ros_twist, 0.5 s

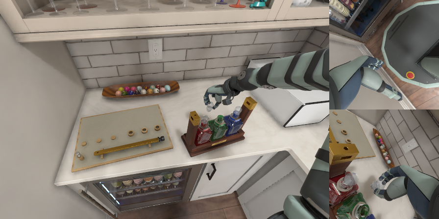R 527 -338 1126, 0 0 -100, 94 34 0, 22, tips 13 21 104, 20 56 105, 5 54 105, -8 36 47. L 27 189 481, -61 0 -79, -79 0 61, 81, tips 13 10 103, 18 -89 104, 3 -89 105, -11 -90 102. Base. Head -15 45. Camera 132 -23 1562, 68 -19 -71, -26 -96 0

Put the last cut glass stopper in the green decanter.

right_twist: {linear: {x: -0.078, y: -0.064, z: 0.019}, angular: {x: 0.00, y: 0.01, z: -0.03}}
right_gripper: {position: 0.007}
right_thumb: {thumb_x: -0.003, thumb_y: -0.011, thumb_z: 0.004}
right_index: {index_x: 0.001, index_y: 0.003, index_z: 0.002}
right_middle: {middle_x: 0.000, middle_y: 0.003, middle_z: 0.000}
right_ring: {ring_x: 0.000, ring_y: 0.002, ring_z: -0.002}
left_twist: {linear: {x: 0.000, y: 0.000, z: 0.000}, angular: {x: 0.00, y: 0.00, z: 0.00}}
left_gripper: {position: 0.081}
left_thumb: {thumb_x: 0.000, thumb_y: 0.000, thumb_z: 0.000}
left_index: {index_x: 0.000, index_y: 0.000, index_z: 0.000}
left_middle: {middle_x: 0.000, middle_y: 0.000, middle_z: 0.000}
left_ring: {ring_x: 0.000, ring_y: 0.000, ring_z: 0.000}
cmd_vel: {linear: {x: 0.000, y: 0.000}, angular: {z: 0.000}}
head: {pan: 0.00, tilt: 0.00}
